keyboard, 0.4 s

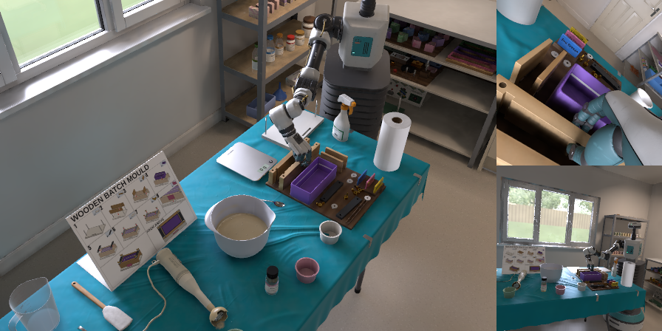R 218 1364 1538, 0 100 0, 79 0 -61, 14, tips 15 32 124, 24 61 125, 6 61 125, -10 41 57, -22 41 52. Base. Camera 1434, 0 67 74, 100 0 0

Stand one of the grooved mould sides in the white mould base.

> r24 x14 index 0 -1 1 ring -1 1 -1 little 0 1 -1
